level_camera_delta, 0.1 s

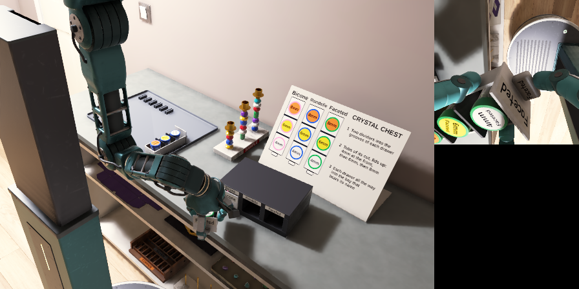R -4 771 749, 3 98 19, -94 9 -33, 63, tips 0 -39 152, 34 20 152, -36 21 154. Base. Camera 1728, 2 57 82, 100 -3 0

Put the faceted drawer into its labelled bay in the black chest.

R533518470500523500485t500513497i489494497m511494497 B500500500
